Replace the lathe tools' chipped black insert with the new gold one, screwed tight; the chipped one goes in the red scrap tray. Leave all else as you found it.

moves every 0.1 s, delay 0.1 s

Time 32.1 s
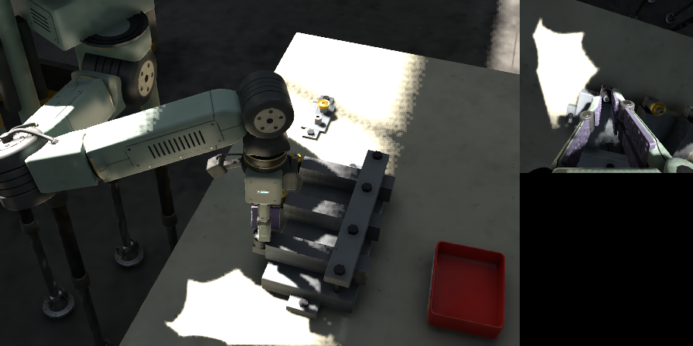C546 R505708419500600499506501600015e419672413

R500500499500526500500
R499499498500541500500e495483506
R498499497500553500500
R497500497500557500500
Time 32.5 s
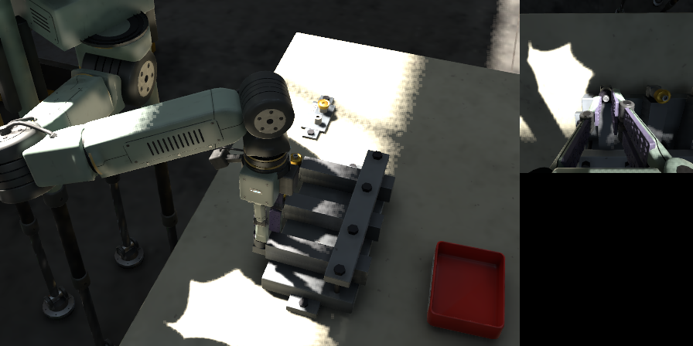C546 R505708418500600499541501591015e418668414

R498500498500560500500
R497500499500560499500e493477511
R497500499500560499500e494487507
R496500500500560500500e495494504
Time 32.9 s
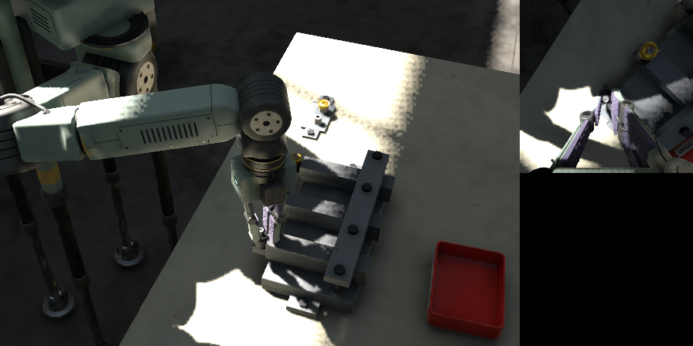C546 R504708418500600500596500527015e415659418

R497500501500559500500e497502500
R497500502500561500500
R497500502500561500500e497499501
R498500502500560500500e497500501
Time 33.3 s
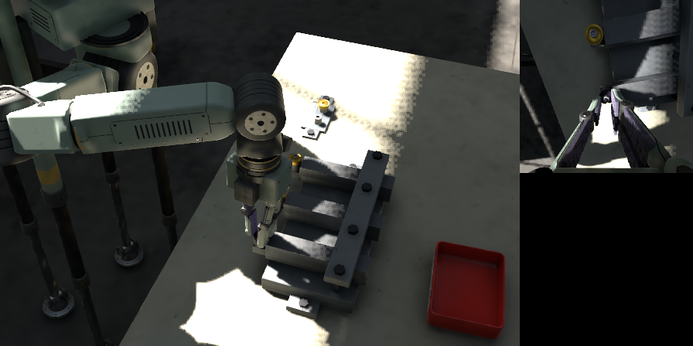C546 R503708418500600500582500442015e413657420

R499501503500560500500e498502500
R499500504500560500500e499501500
R500499503500559500500e499498501
R501500503500560500500e501501499
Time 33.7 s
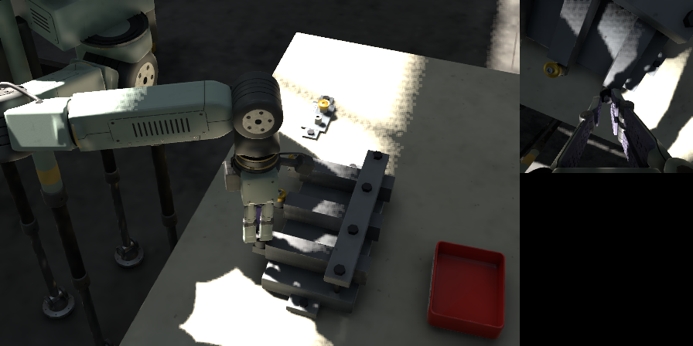C546 R502708419500600500505500400015e412658420

R502500503500560500500e501498500
R503500503500560500500e502500499
R503500502500559500500e503505497
R503500501500558500500e503504498
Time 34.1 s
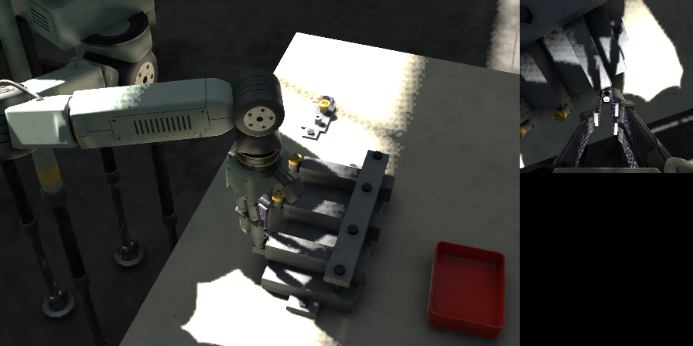C546 R503708420500600500425500434015e413657420

R503500500500560500500e504502498
R503500500500559500500e504502498
R503500499500560500500e504499499
R502500499500547500500
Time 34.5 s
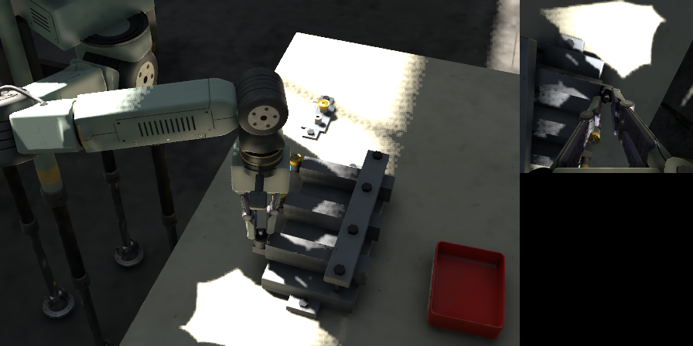C546 R504708421500600500401500516015e414659419

R501500500500522500500
hold
hold
R500500500500500500484
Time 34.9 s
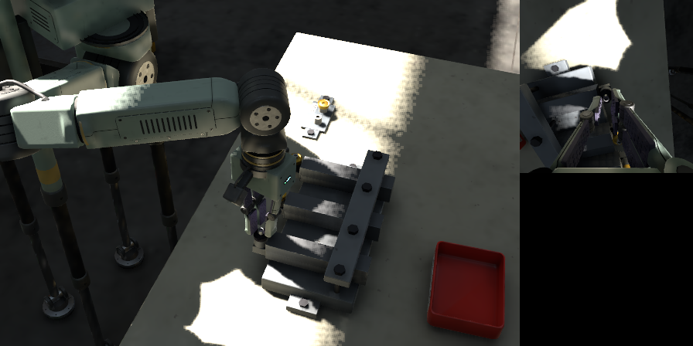C546 R505708421500600500417500556015e415657420

hold
hold
hold
hold
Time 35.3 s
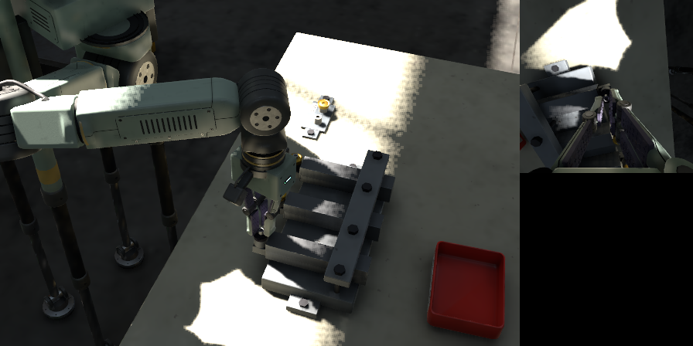C546 R505708421500600500417500556009e415657420

hold
R500500500500497500500
R499500500500483500500
R498500500500466500500
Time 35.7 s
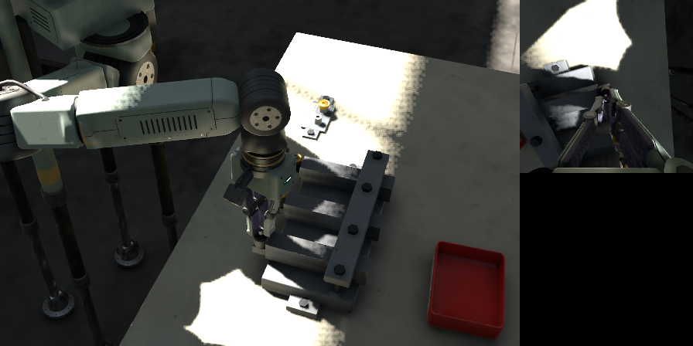C546 R505708421500600500416500554008e415657419

R497500500500454500500e501520492
R497500500500449500500
R497499499500446500500
R497499498500446500500e499506498
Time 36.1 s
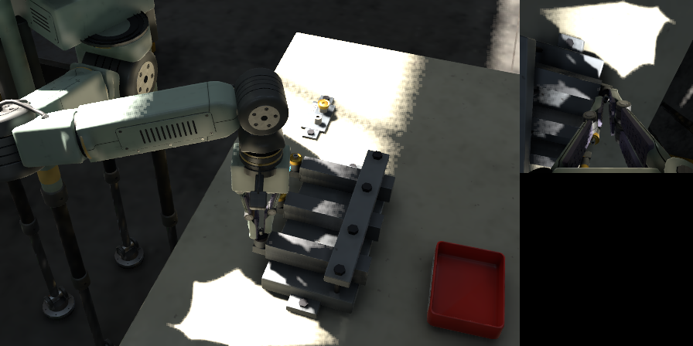C546 R504708421500600500400500495008e415664417

R497499498499446500500e498499501
R498499497499446500500e497497502
R499499497500447500500
R499499497500447500500e499500500
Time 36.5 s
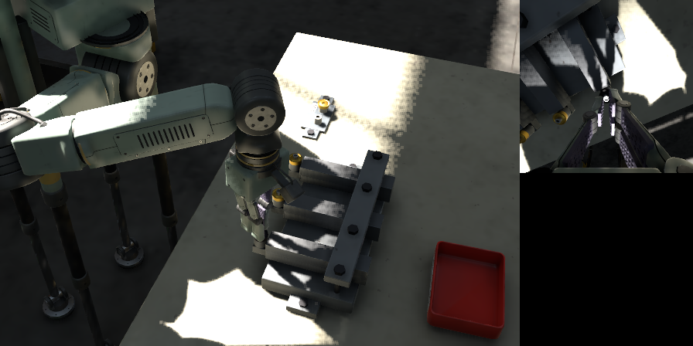C546 R502708420500600500435500424008e414666416

R500499496500446499500e499500500
R500499496500445499500e498496502
R501499496500445500500e501500500
R502499497500447500500e501496501
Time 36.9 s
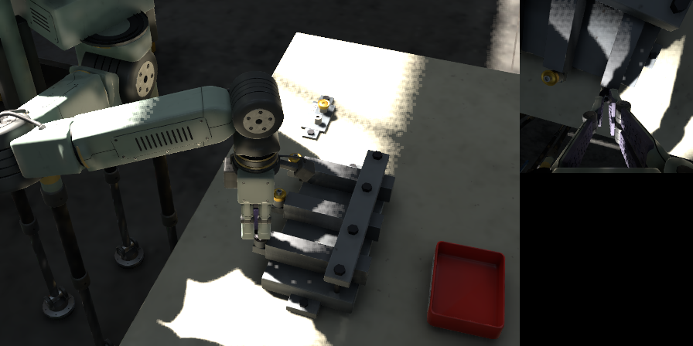C546 R502708419500600500511500401008e414667416

R502499497500446499500e502499500
R503499498500446499500e502501499
R503499498500446500500e503501499
R503499499500447500500e502497500
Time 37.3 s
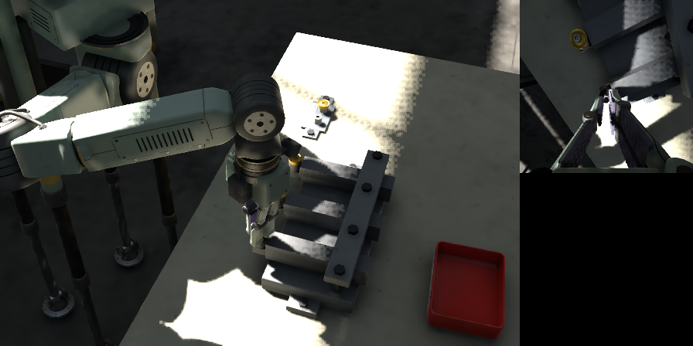C546 R503708417500600500580500439008e415667416

R503499500500447500500e502498500
R504499500500446500500e503503498
R503499501500445500500e503499500
R503500501500450500500
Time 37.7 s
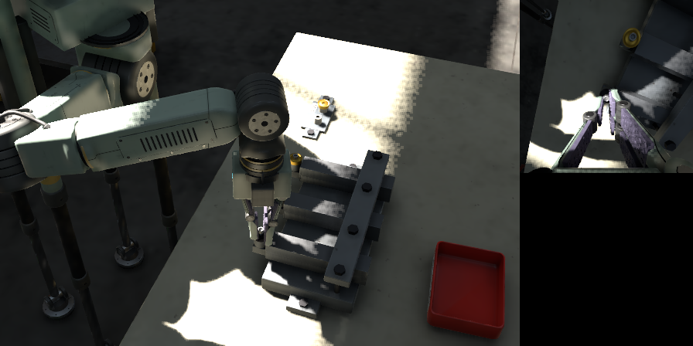C546 R504708417500600499599500516008e416667415

R502499501500468500500
R501499500501488500500
R500498500
R499497500500500500500
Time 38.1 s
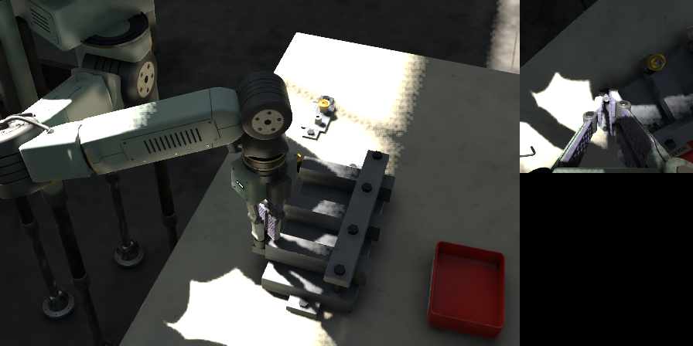C546 R505707417500600500580500560008e417668415

hold
R500499500
hold
hold
R500497500
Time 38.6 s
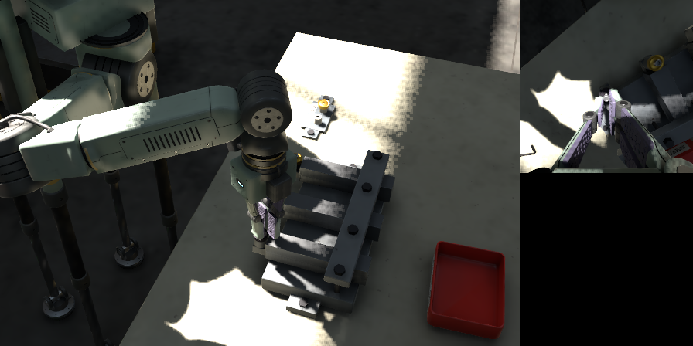C546 R505707417500600500580500560008e417668415

R500493500
R500490500e501492502
R500489502e501490503
R503486508
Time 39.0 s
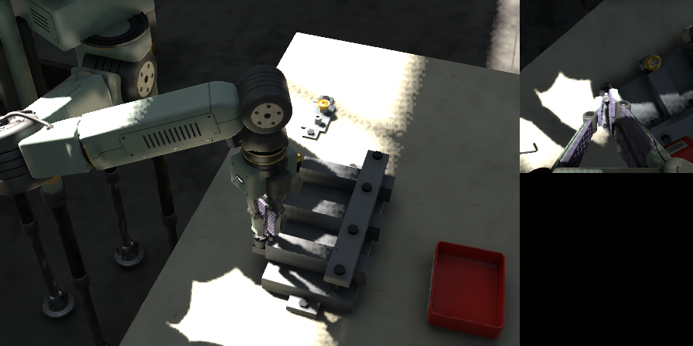C546 R505704417500600500580500560008e418666415

R506484516500501500500
R511488530500503500500
R515494541500504500500
R518498547500503500500
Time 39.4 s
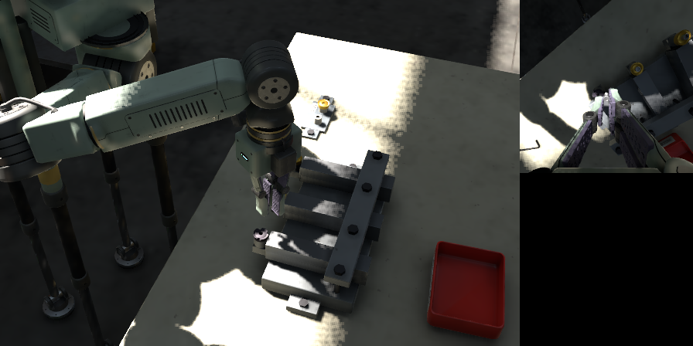C546 R507698425500600500581500558008e421661416

R518500549501503500500
R518500549501504500500
R518500550501504500500
R518500550501503500500e535496500
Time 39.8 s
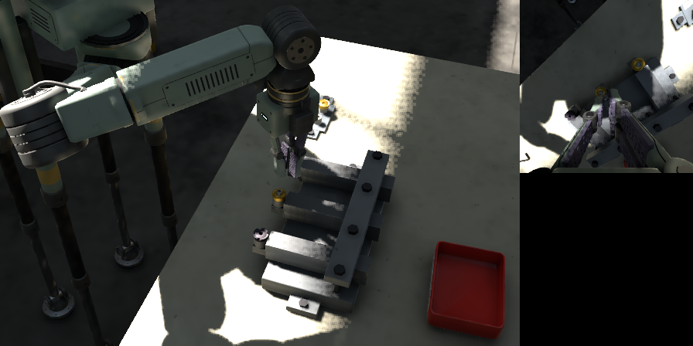C546 R515698446500600499584501554008e431655418

R518500548500503500500e538498501
R518501548500504500500e541500503
R518500549501504500500e544502505
R518500549501503499500e547505507
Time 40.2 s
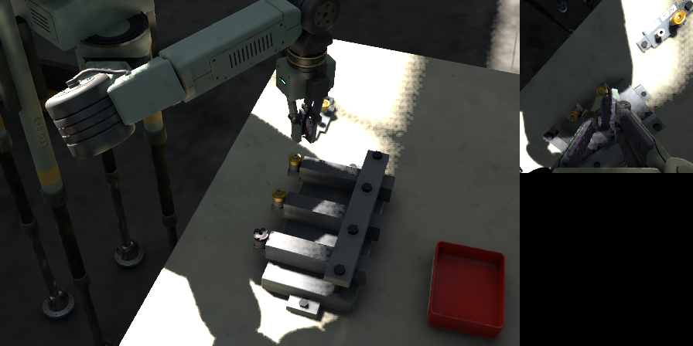C546 R522698468499600499587501549008e448653419

R518501548500503499500e547504510
R517503548500504500500e545500515
R517506546501504500500e546506516
R515510541501504499500e541508516
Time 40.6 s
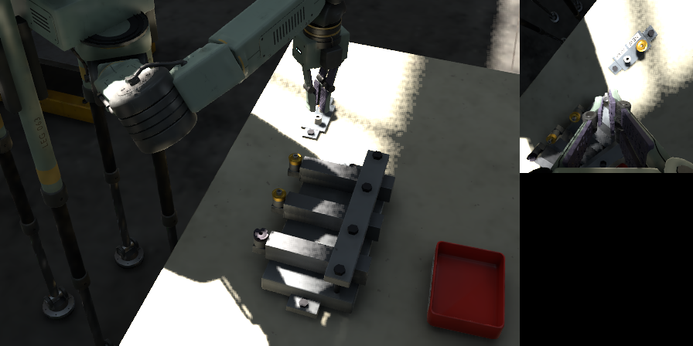C546 R529698489499600499590501544008e469653425

R513514534501503499500
R509517524500503500500
R505517514500503500500
R502515507501503499500
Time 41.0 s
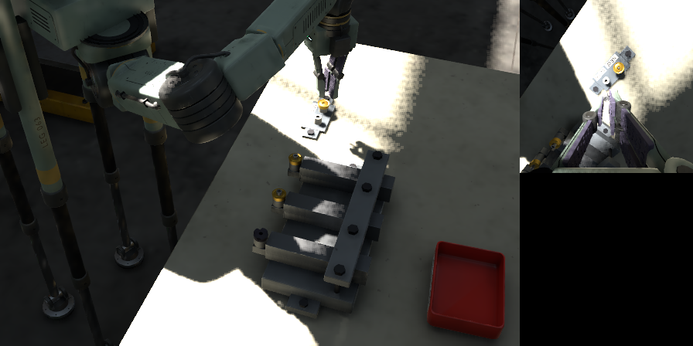C546 R534704505499600499592501539008e483655432

R501511502
R500505500
hold
hold
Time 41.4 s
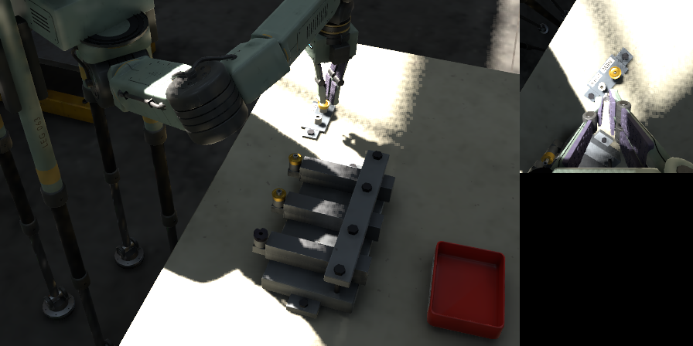C546 R535709507500600500593500537008e484657432

hold
R498507499
R495513499
R494513500
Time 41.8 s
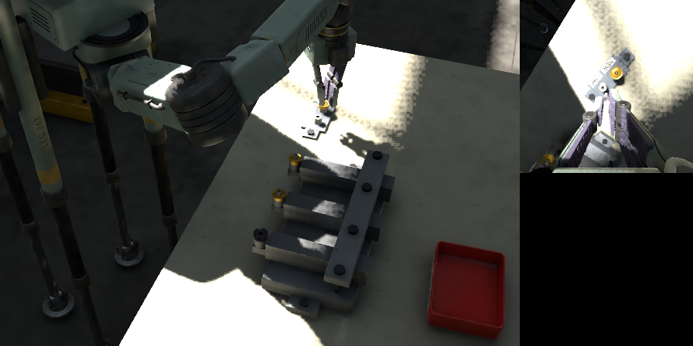C546 R534711506500600500593500537008e484657432

R495510500
R498508500
R500505500
R500503500
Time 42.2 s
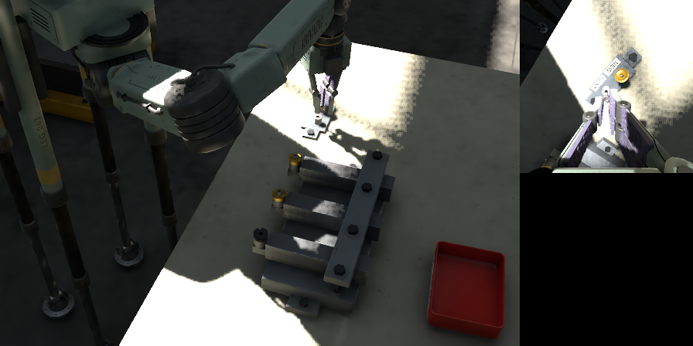C546 R533715506500600500593500537008e483659430

hold
hold
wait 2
R500500501500501500500
R500503501
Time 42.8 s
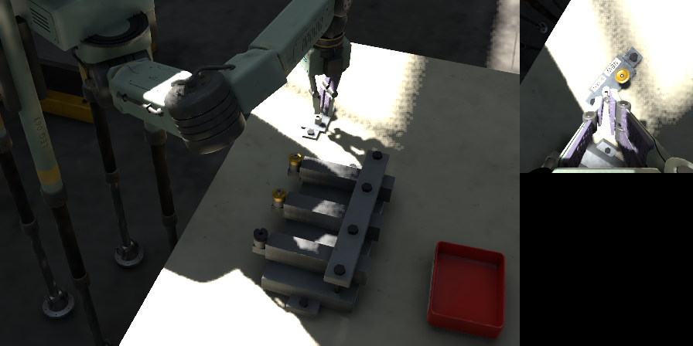C546 R532716506500600500593500537008e484659430

R500506500
R500508500
R500508500
R500508500
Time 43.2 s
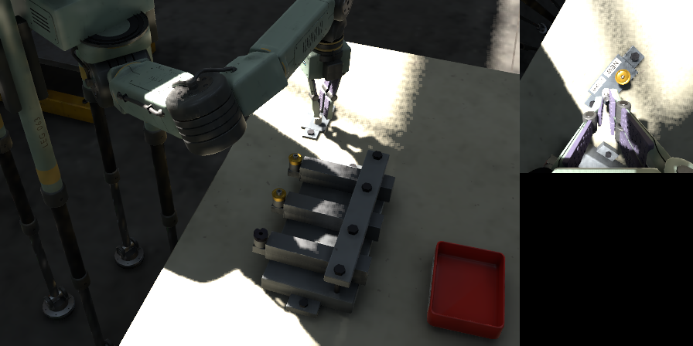C546 R532718506500600500593500536008e484660430

R500507500
R500504500
R500502500
hold
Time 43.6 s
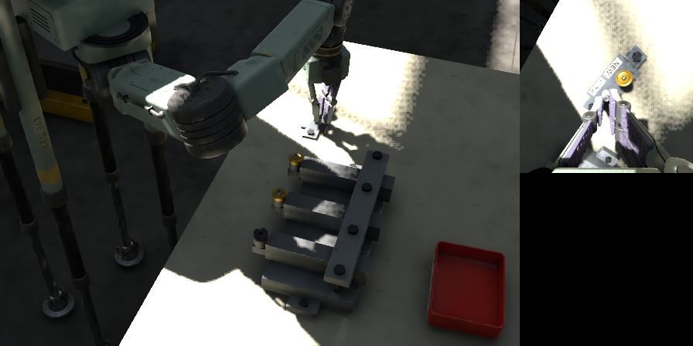C546 R532721506500600500593500536008e484661430

hold
R500500500500500500522
hold
hold
hold
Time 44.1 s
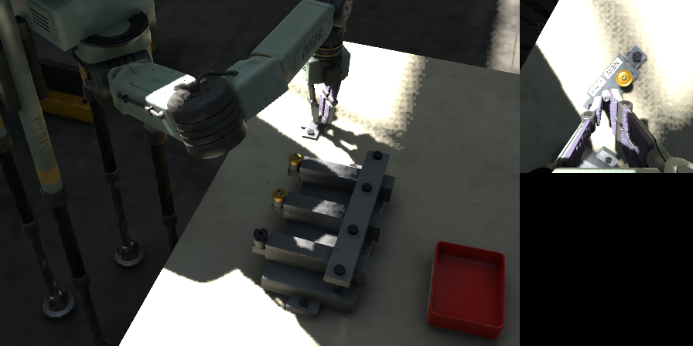C546 R532721506500600500593500536015e484661430

hold
hold
R500499500
R500496500
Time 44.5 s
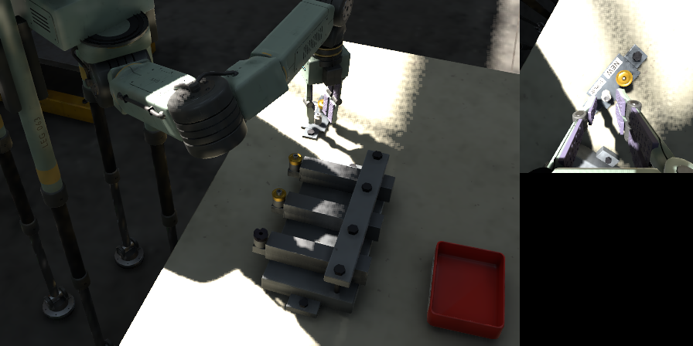C546 R532721506500600500593500536030e484661430

R500491500
R499484499
R499476497
R497467489
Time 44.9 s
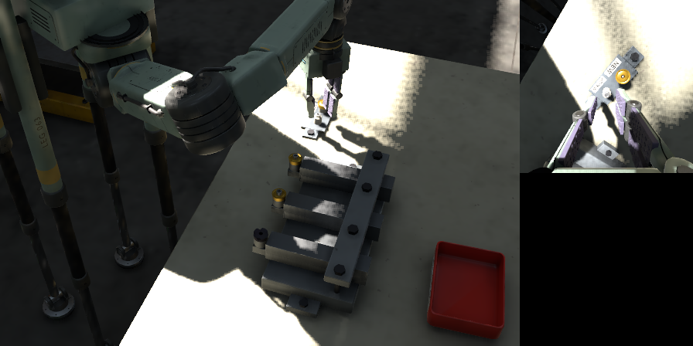C546 R532716506500600500593500536030e484660430

R492464479
R487474466
R484487455
R482496449
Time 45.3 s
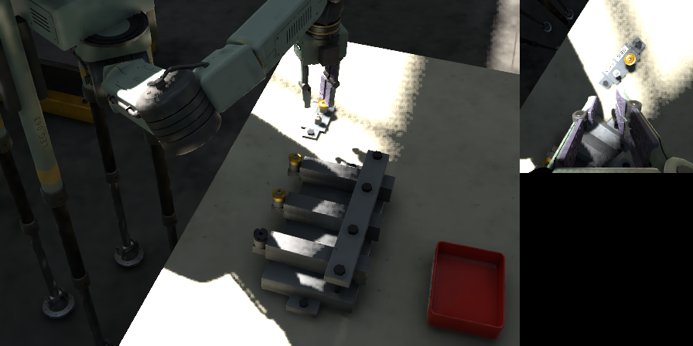C546 R528703495501600500593499536030e475657426

R482499447
R482500448
R481501449e458511488
R482501450e453499494
